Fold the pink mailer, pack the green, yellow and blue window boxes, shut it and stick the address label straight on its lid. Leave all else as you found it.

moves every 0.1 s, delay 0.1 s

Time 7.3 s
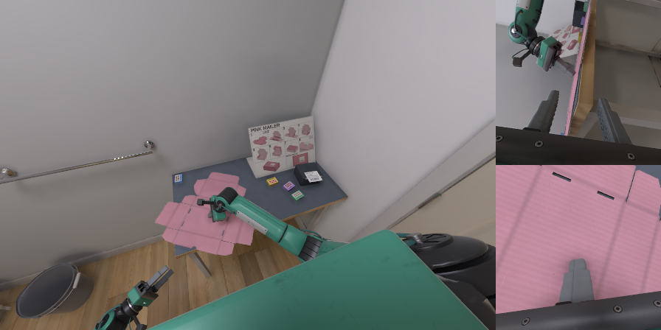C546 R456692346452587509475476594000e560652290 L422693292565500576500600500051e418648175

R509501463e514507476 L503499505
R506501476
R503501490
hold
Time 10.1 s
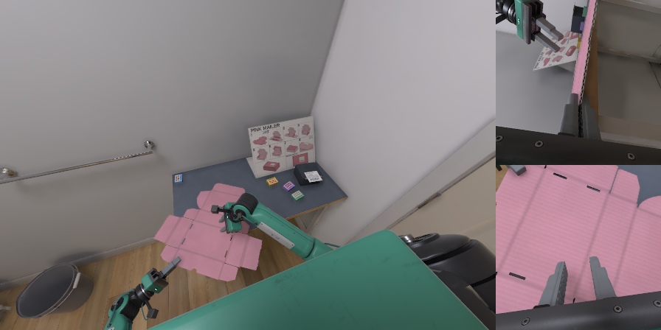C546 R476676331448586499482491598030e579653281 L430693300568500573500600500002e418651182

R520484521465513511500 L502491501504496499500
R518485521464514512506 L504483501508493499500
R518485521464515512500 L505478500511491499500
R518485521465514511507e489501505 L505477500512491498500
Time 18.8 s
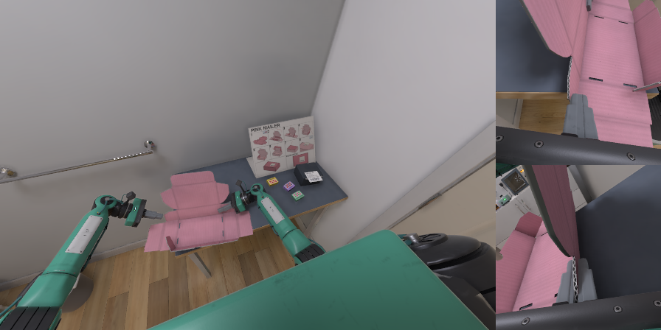C546 R466688353409532474486535593002e556654284 L399681343576564512516500401000e379629247

L517514517
L520512501
L516506485e504512484
R501499499 L512500474e498514472
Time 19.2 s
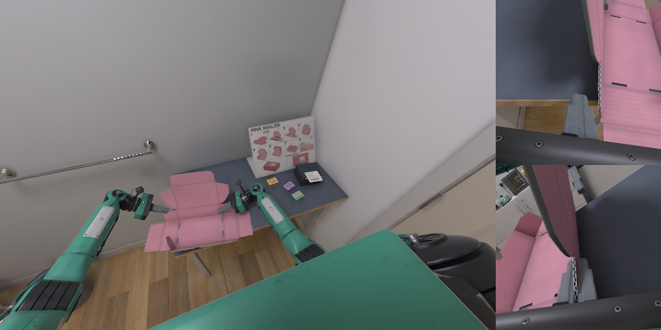C546 R466688353409532474486535593002e556654283 L403686350576564512516500401000e384628256

L514497470
L521497472
L531496480
L535497489
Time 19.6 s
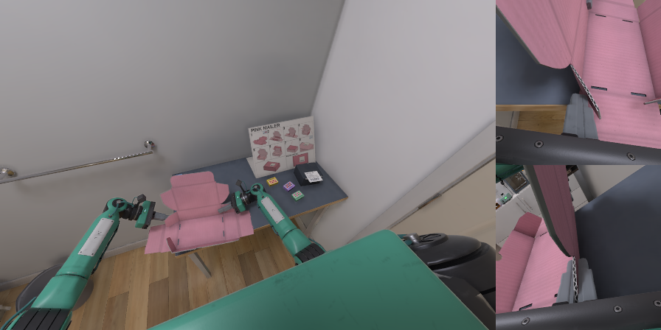C546 R466688353409532473485535593002e556653285 L410686340576564513516500401000e383634243

L533497498
L526497504
L520496507
L505497501
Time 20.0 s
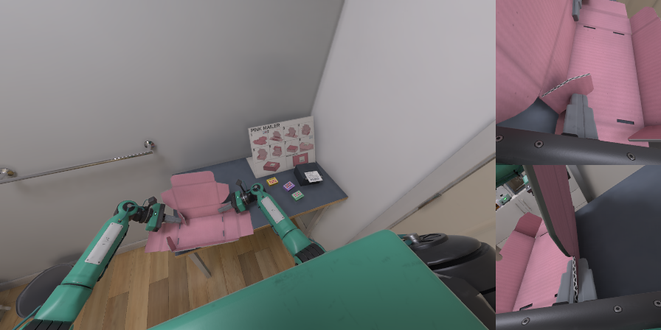C546 R466688353409532474486535593002e556653284 L422685338576564512516500401000e385637239

L480499484
L457502470
L445503468e481492476
L445504474
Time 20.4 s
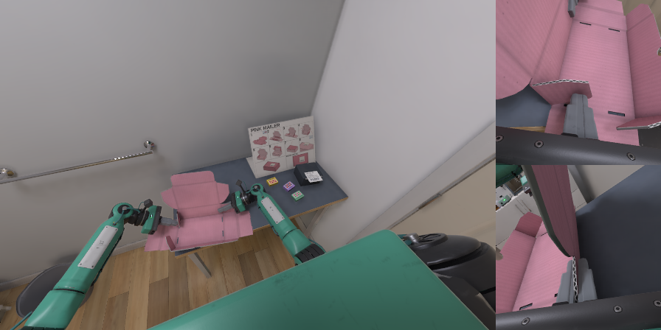C546 R466688353409532474486535593002e555654284 L415685333576564512516500401000e381636234

L448505482
L451506488500500500522
L454509491
L464509493
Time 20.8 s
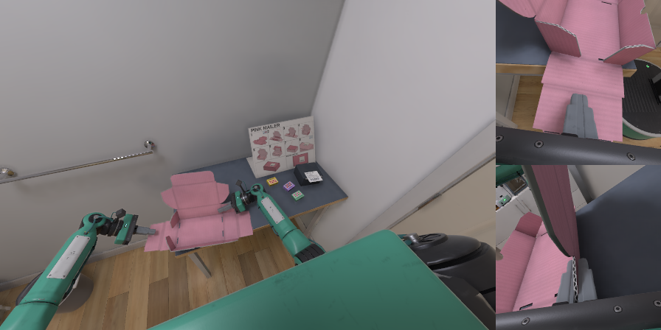C546 R466688353409532474486535593002e556654284 L390688324576564512516500401014e374630231

L481505496
hold
hold
hold
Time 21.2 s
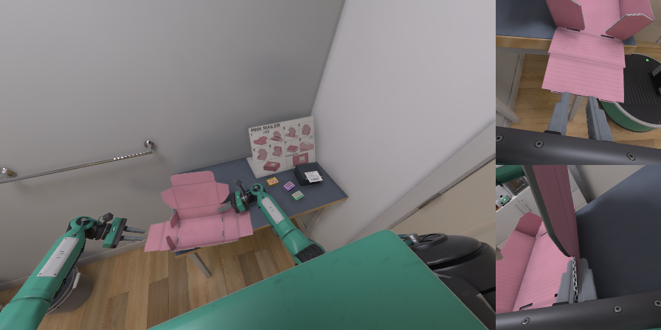C546 R466688353409532474486535593002e556654284 L383690323576564513516500401022e373629233

hold
L501516484504501494533
L504530470507501488540
L521524472506501488540
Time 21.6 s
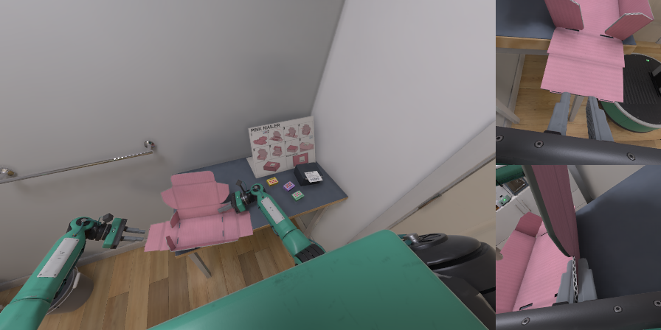C546 R466688353409532474486535593002e556654284 L382692321578561513515502401022e374630232

L538503483503500492540e514516479
L538482489502500496531e507510471
L529467490502500499527e498502469
L526464491503501500500
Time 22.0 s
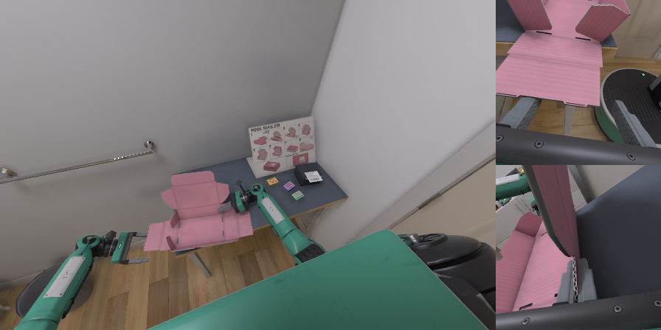C546 R466688353409532474486535593002e556653284 L394696312585550516516506401093e378636222

L529469491503501500500
L535479495
L539488500502502500500
L543498502503503504500
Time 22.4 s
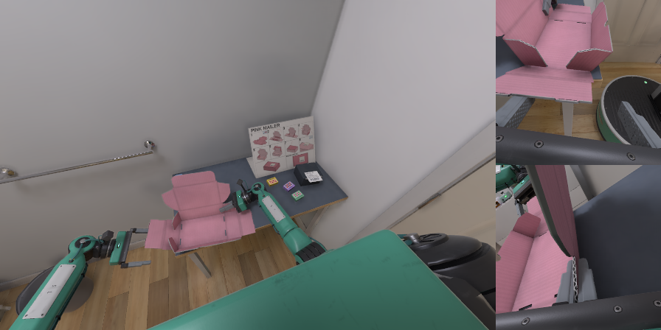C546 R468688354410533473484534593002e557653286 L403682310584550521518510402110e376635210

R494499498502503502500 L540503502505502510500
R497498498509503502500 L528499501507500519500e501500488
R499498496517503504500 L518495499507497527500e495494484
R501499494521502504500 L511489502508493532500e492491487
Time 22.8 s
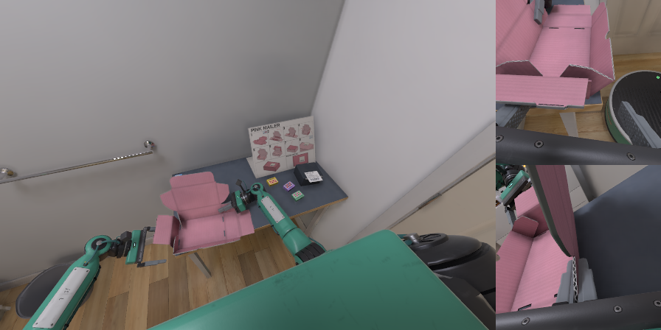C546 R466688353409533474484530594002e556654284 L418682310576560525516520403110e378636204

R501499495521501503500 L510488506508491534500e497496493
R501502498514501500500 L511489511507490532500
R500503499 L512491516505489529500
L511496525501491524500
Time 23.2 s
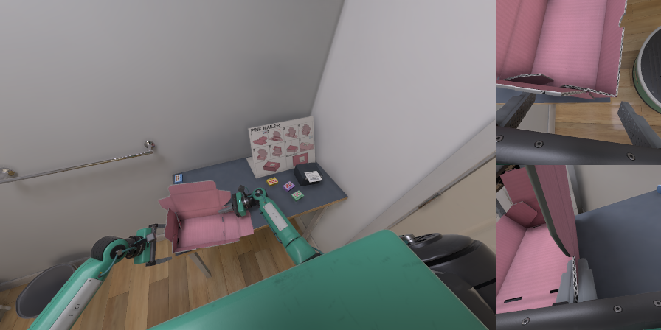C546 R467687352407532483484505599002e558656278 L421678313537584540515538409110e377635201

L507499532498492520500
L506501531497494515500
L507503525496495511496
L509506514494497508500
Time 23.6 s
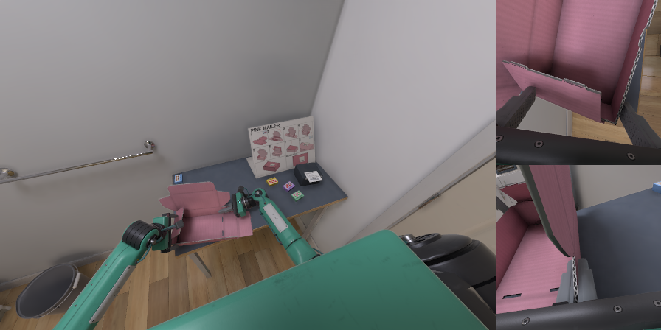C546 R466688352407534487487503599002e559656276 L425677325503590542514542410107e389644219

L510510506493498506495
L510516503493498503500
L507520502494499499500e502500514
L498519500496500498500e488492508
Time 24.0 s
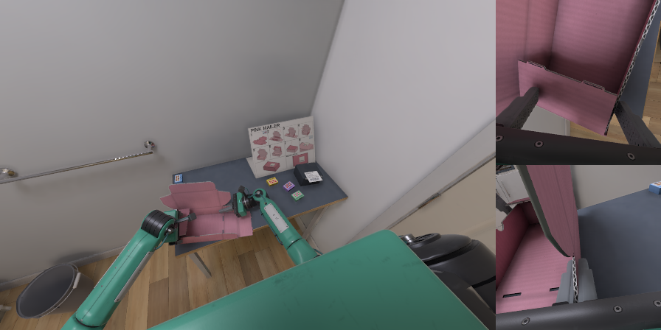C546 R467688353407534488488502599002e559656276 L427680327494594534514534407102e392645226

L488516497497502499508e484490501
L483511491498513504500
L482508485499526508500
L481504485500534511500
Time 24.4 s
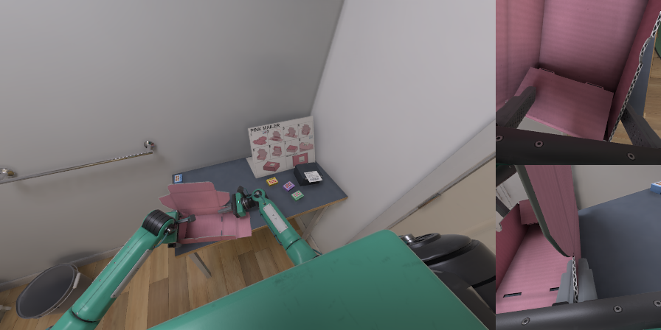C546 R466688352407534488488503599002e558656276 L424684325496595530506530405110e386641227

L480503491501537513487
L481502502504539517500
L483502512507540520475
L489500521510540522500
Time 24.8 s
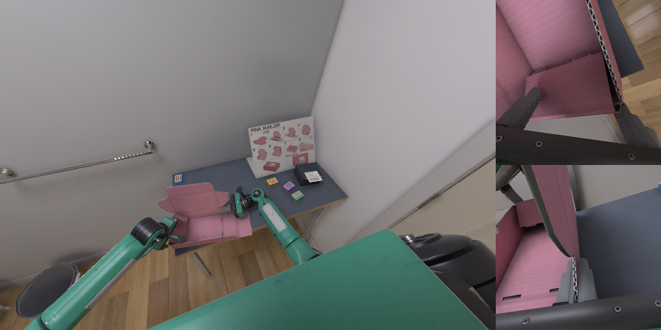C546 R465688351407534485485504599002e558656277 L418685323495593537451530418097e374632224

L491500523510538524476
L496500517507527518500
L496501509503513511500
L498502504501507507500
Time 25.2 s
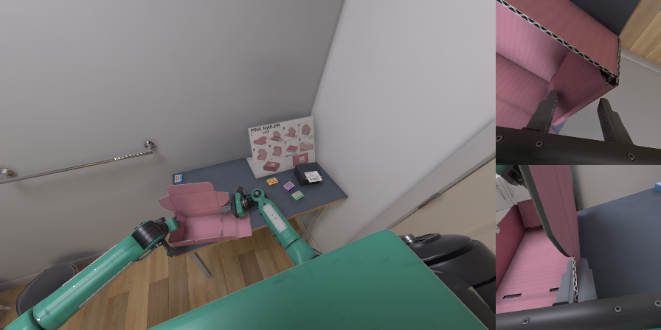C546 R465688351407534486487504599002e558656276 L416684331493584553410518459053e368626227

L498502504501506506500
L503500506502507505500e489483519
L504500506502507505500e477460537
L497501504501505506500e475450542
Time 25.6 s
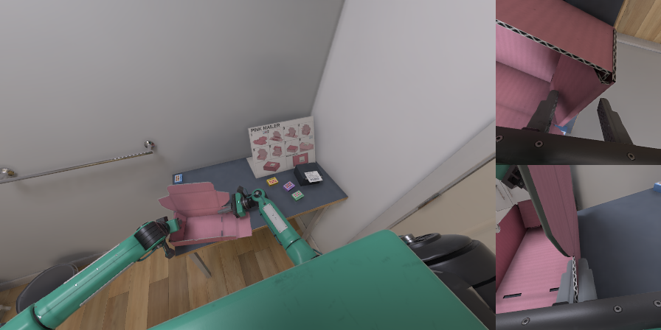C546 R466688352407534486487504599002e558656276 L417684334493582557405512470052e366623230

L494501501500503505500e482457535
L495500500499502503500e490469526
L496500500e495483514
hold
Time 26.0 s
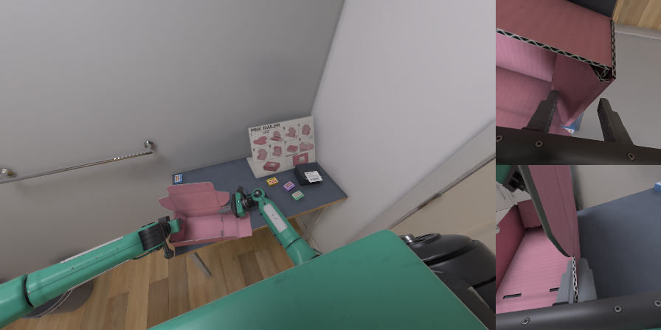C546 R466688351407534486486504599002e558656276 L417684334492581558403507476053e359606244

hold
hold
L499505502496505504493
L500510503492509507476
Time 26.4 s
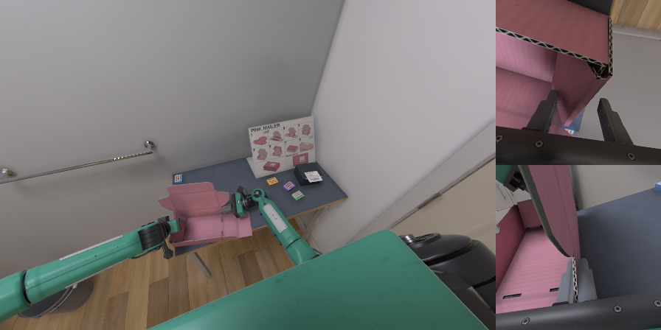C546 R466688351407534486486504599002e559656276 L416684334492581558403507476053e358604245

L502510503494506506500
L500508501497502503471
L501505499499500501500
L498504499
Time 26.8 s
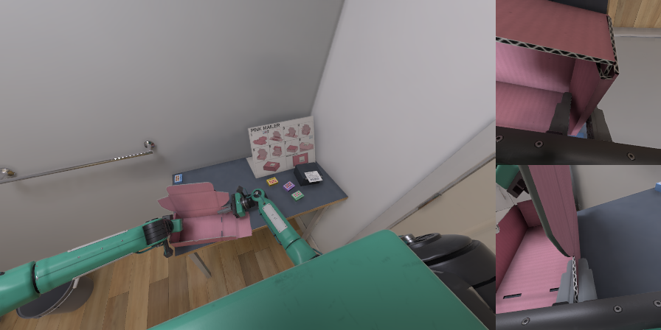C546 R465688351407534486486504599002e558656276 L418687335492584553401500485013e359604250

L499503500
L499502500
hold
hold
L499510500499498501508
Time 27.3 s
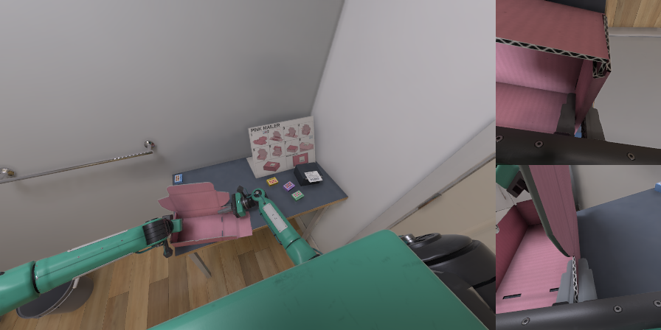C546 R466688351407534486486504599002e558656277 L418687335492584553401500486008e360603250

L499518499
L499523499499499501508
L499527499499498501508
L498524499e507510504
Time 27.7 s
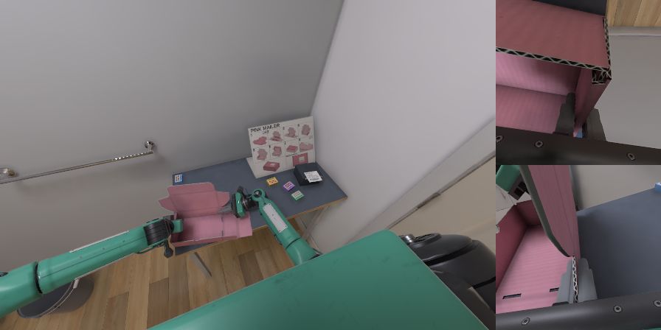C546 R466688352407534486486503599002e558656277 L418689336492584553401499487010e360605251

L498517500499498500500
L498516500
hold
hold
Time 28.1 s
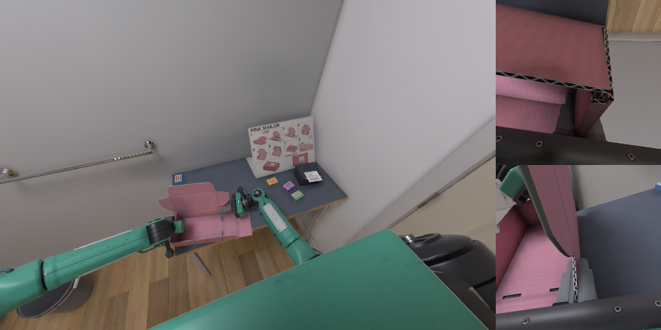C546 R466688352407534486486503599002e558656278 L418692336492586550401499486010e361605253

hold
hold
R504498500502500499540 L498507501502499501490
R508497500503500499540 L498501500500500501500
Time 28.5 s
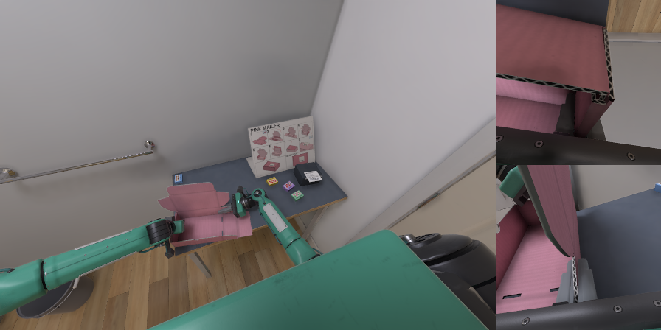C546 R466688352407534486486503599002e558656278 L418692336492586550401500486009e361605253

R511496500503500499540 L498500500
R511495498500500498540 L499498500
R517485494492500497540e510499499 L500489499
R524474490484499495540e514498501 L500479500
